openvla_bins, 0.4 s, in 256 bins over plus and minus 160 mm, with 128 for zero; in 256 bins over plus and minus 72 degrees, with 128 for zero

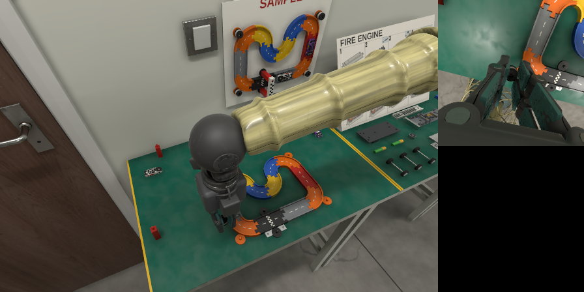R 9 154 518, 4 69 72, 92 -30 23, 14. Base. Camera 583, -5 -69 -72

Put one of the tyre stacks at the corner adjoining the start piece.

154 161 153 128 128 128 27 128 128 128
